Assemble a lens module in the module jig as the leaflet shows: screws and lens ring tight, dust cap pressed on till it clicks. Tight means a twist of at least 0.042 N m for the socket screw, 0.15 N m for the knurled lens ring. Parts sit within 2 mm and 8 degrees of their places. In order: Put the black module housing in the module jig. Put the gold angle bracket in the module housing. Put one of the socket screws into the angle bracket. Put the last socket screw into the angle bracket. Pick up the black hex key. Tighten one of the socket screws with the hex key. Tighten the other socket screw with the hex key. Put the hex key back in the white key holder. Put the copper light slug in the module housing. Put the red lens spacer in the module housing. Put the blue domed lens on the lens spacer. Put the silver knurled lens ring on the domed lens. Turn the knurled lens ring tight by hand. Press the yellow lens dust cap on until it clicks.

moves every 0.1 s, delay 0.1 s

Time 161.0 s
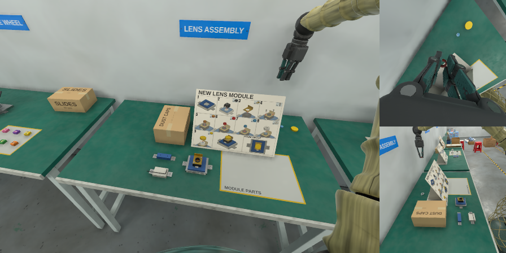C541 R619588452494600501520502402014e603497337

R453485465500505502500
R450494462499505502500e487466471
R450499462499504502500e487470473
R449500464499504502500e484473474
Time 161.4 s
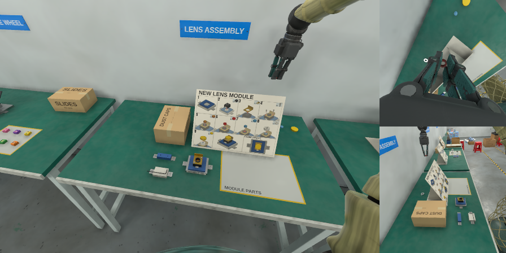C541 R598584437492600502514503401014e597482324

R449501463499504502500e482475475
R449500462499504502500e481476476
R449503462499504502500e480479477
R450508463499504502500e480482480
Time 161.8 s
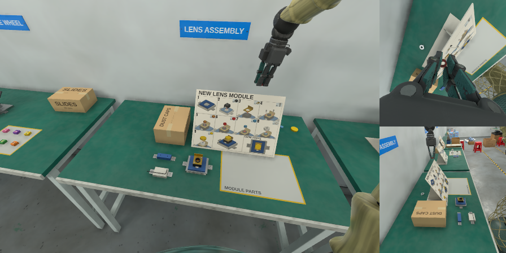C541 R577585421490600502507503400014e588471313

R452518465499504503500
R454526467499505503500
R457534470499505502500
R460538471500504502500e483499504
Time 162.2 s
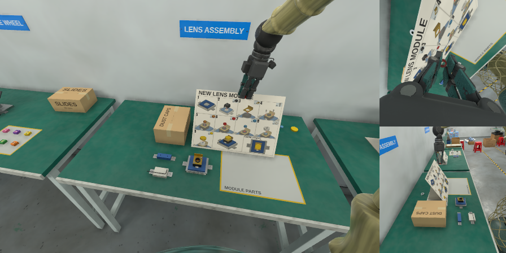C541 R557595407488599502500502400014e578466309

R461539471500504502500e486501507
R461539471500504502500
R461539471499504503500
R460539471499504503500
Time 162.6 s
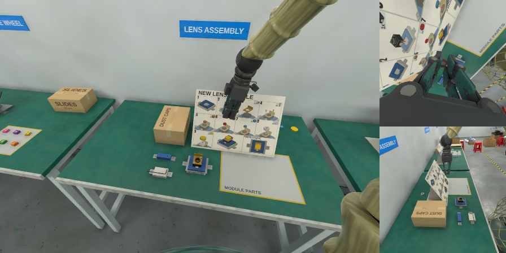C541 R542610396486599503494502400014e572467312

R461539471500504502500
R461539471500504502500
R460539471499504502500
R462540472499504502500
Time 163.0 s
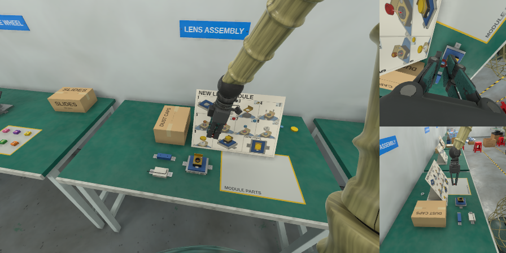C541 R525627383483599503488501401014e561469319

R467541475500503502500
R473541480500503502500
R484535489
R494525497
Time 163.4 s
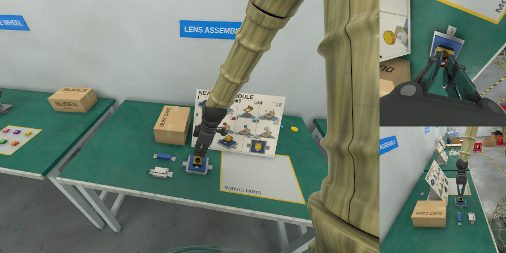C541 R512645373482598503483500401014e550477329

R499513499
hold
R500500500
hold
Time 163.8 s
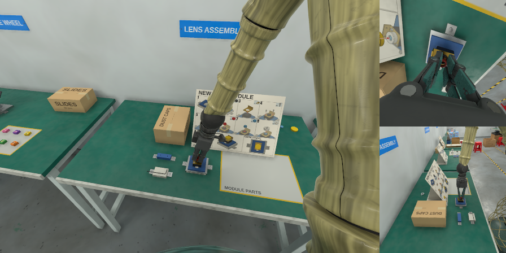C541 R511650373481598503483500401014e549481335

hold
hold
hold
hold
hold
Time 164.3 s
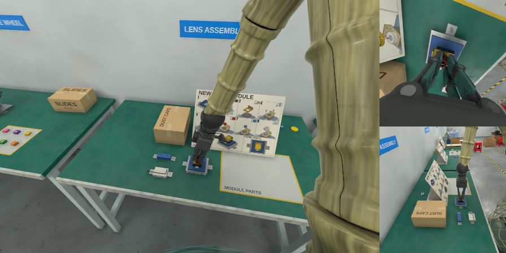C541 R511650373481598503483500401014e549482335

R500500500
R501500500
hold
hold
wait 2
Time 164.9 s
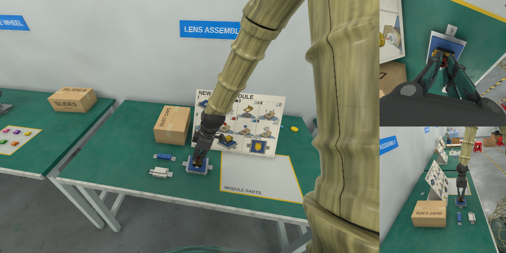C541 R512650373481598503483500401014e549482335

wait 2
R499502500
R498504500
R499504500
R500504499
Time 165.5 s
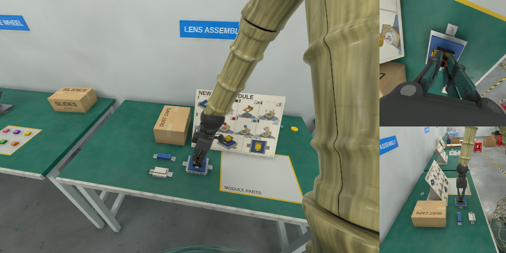C541 R511651373481598503483500401014e548483336

R502503499
hold
R501502500499500494500e474499495
R500502500498500488500
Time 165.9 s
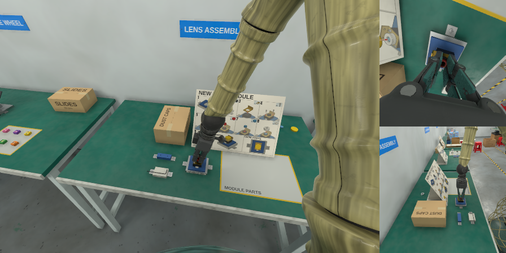C541 R512652373482598503483500401014e549483336

R497502500498500486500
R496502500498500488500
R499502500499500493500
hold
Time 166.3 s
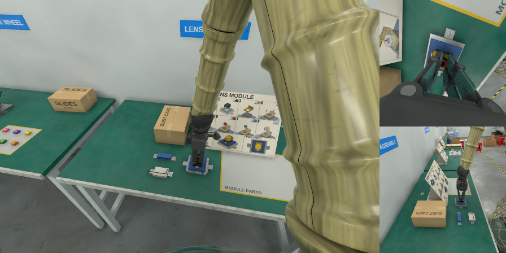C541 R511652373500600500483500401014e522482330

hold
hold
R500500500
hold
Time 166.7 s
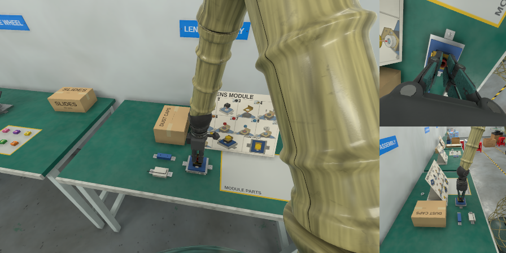C541 R511652373500600500483500401014e522482330

hold
hold
R500500500500500500511
hold
hold
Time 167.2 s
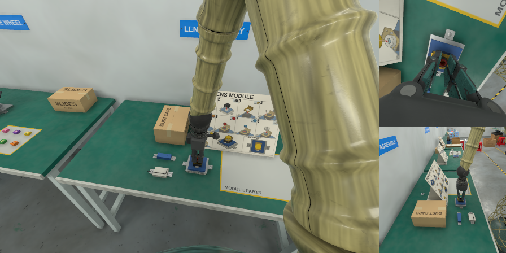C541 R511652373500600500483500401025e522482330

hold
hold
hold
hold
R500488500
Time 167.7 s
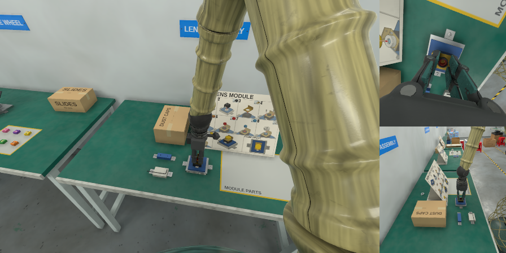C541 R511652373500600500483500401025e522482330

R505476499500499500503
R524475496500494500500
R545482495500490500503
R558491495500488500500
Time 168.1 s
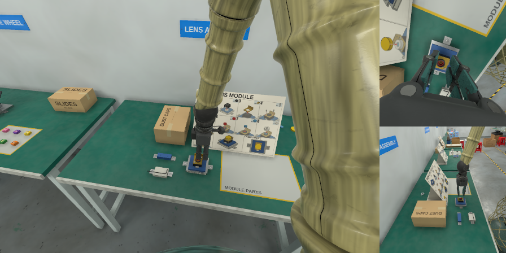C541 R521643372500600500491500400030e532475324

R561498494500486500503
R561500492499486500500e555496502
R562499493500486499500e554498499
R563500494500486499500
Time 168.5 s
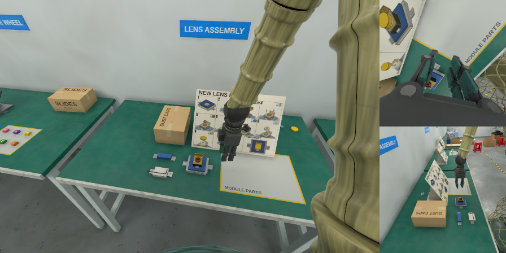C541 R548642369499600500512500401033e557473324

R562500493500486499505
R562500493500486499500
R562500493500486499500
R562500494500486499503e551503485
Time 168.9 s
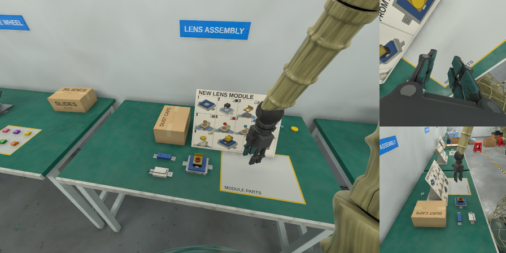C541 R575642366499600500533500406038e581473320

R563499494500486499505e551504482
R562499493500486498500e550505479
R562499494500486498503e549507477
R563500494500486499500
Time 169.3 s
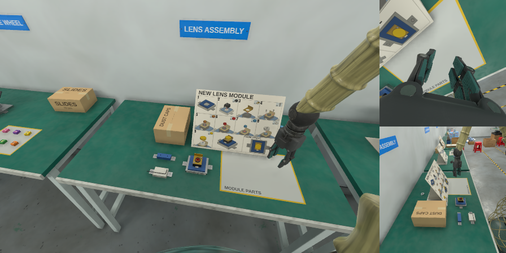C541 R599642363499600500550500413046e599475313

R562500498500486499500
R556499512500484499500
R548499530500483499500e530519498
R533500547500484498500
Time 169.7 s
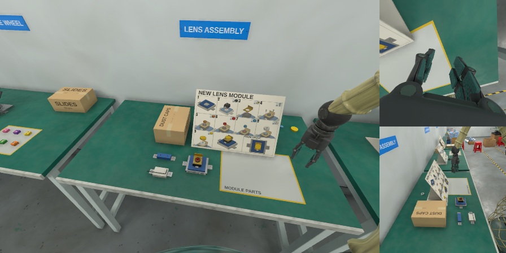C541 R626642368499600500571501430046e624484302

R519499558500485498500
R512499562501485499500
R511499562501486500500e515531524
R510499563501486500500e513533527
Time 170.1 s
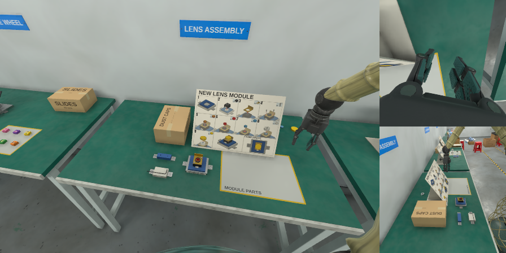C541 R634642393499600499585500447046e631496312

R509499564501486499500e510534529
R509499564501486499500
R509499563501486500500
R509500562502486500500
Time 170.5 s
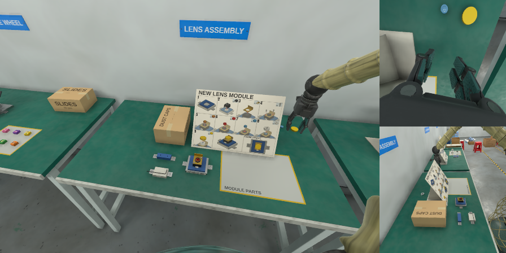C541 R638642417500600498593500464046e634507322

R509505560502487500500
R507518549502490500500e494540533
R504530535502493499500e495539529
R502531519501496499500
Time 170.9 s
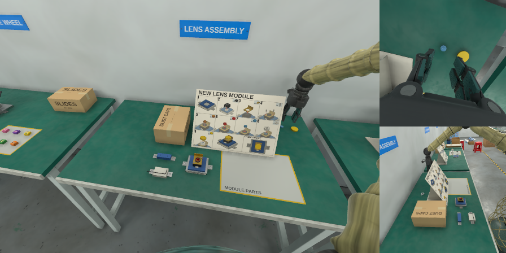C541 R642650441500600499598500482046e632528340

R499524507
R498512501
R497502499502500500500
hold
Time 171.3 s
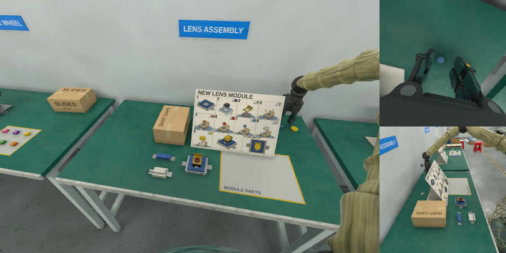C541 R641657443500600500599500483046e630533342

R498498499
hold
hold
hold
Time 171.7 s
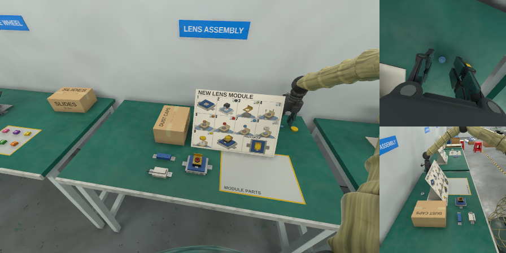C541 R641656443500600500599500483046e631532342

hold
hold
hold
hold
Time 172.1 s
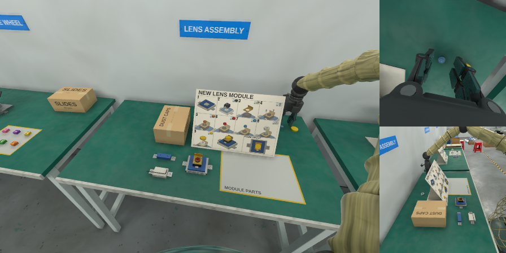C541 R642657443500600500599500483046e631533342

R499498498
hold
hold
hold
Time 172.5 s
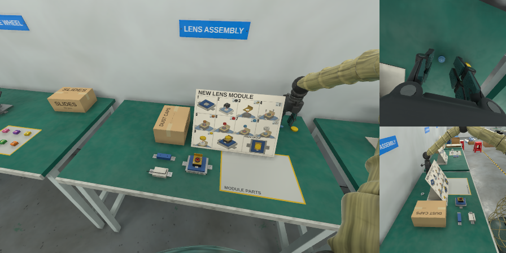C541 R642656443500600500599500483046e631533342

hold
hold
hold
hold
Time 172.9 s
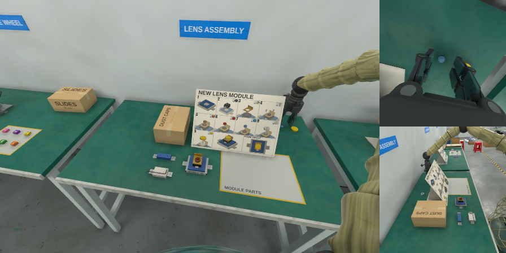C541 R642657443500600500599500483046e631533342

hold
hold
R499498500
hold
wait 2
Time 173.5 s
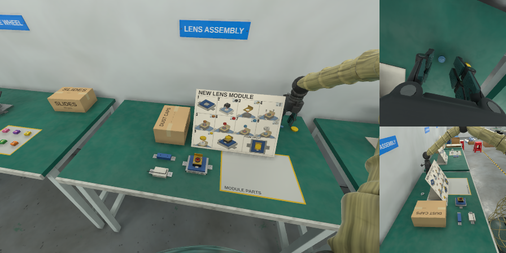C541 R642656443500600500599500483046e631533342

R498505499500500500497
R498512498500500500494
R498514499
R499511499500500500496
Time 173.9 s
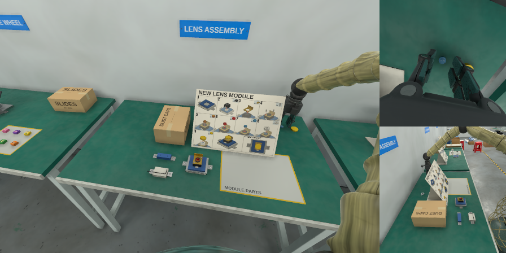C541 R641660443500600500599500483040e631535343

R499507499
R499504499500500500496
R499503499
hold
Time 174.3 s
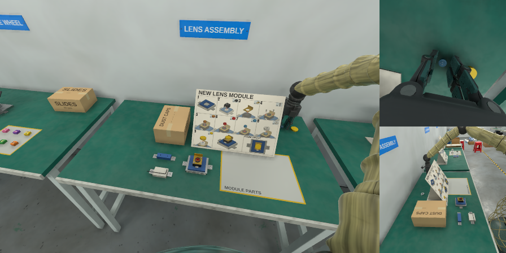C541 R641663442500600500599500483032e631536344

R499500500
hold
hold
R499498499500500499496
R499497499500500499492
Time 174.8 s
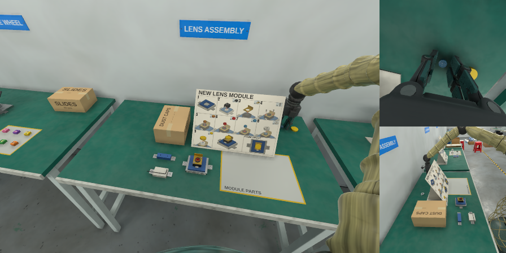C541 R641663442500600500599500483032e630536345

hold
hold
R500499500500500500476
hold
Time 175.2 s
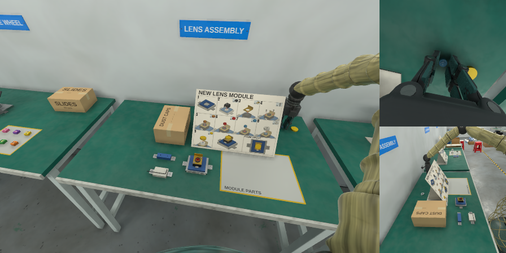C541 R641663443500600500599500483015e630536345

hold
hold
hold
hold
R499486499
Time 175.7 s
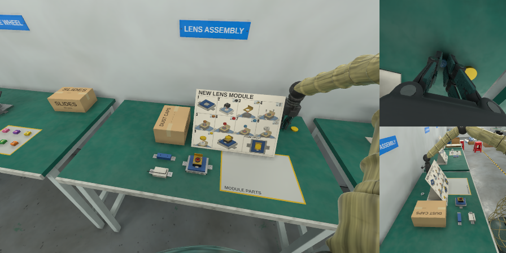C541 R641663443500600500599500483014e630536345

R499471498
R498455492500501500500e507474481
R495450482500504501500e507465475
R492462463500508501500e498454472
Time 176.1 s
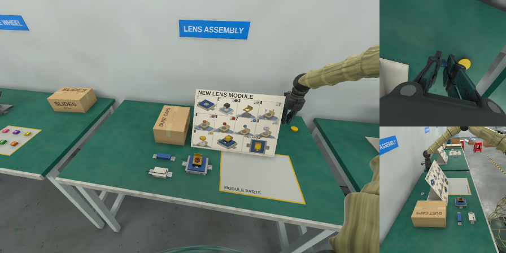C541 R640650440500600500598500482014e631529340

R490480446499512501500e497453468
R489492438499514502500
R489497436499514502500
R490500436498515502500
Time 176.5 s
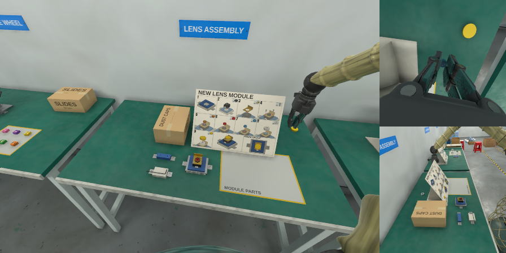C541 R637641417498600502593503465014e632509325

R491501437498515502500
R491501437498514502500e498472468
R489500436499514502500
R488499436499515503500e488472473
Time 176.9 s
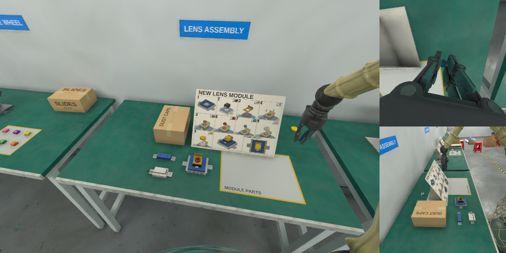C541 R632642387495600502582505443014e630492308

R485499438498515502500e478470481
R474500446497516502500e474473489
R460500458498518503500e471477496
R448500477498517503500e466483508
